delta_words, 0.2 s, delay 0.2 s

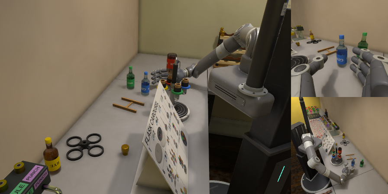R 98 571 1306, -90 9 -42, -41 8 91, 74, tips 0 -49 176, 30 47 178, 0 48 178, -30 47 178. Base. Camera 660, 2 47 88, 100 -3 0

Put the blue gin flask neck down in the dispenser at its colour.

R left 13 down 23 away 2 tipaway 4 tipleft 1 open 1t500500500i500500500m500500500 B500500500
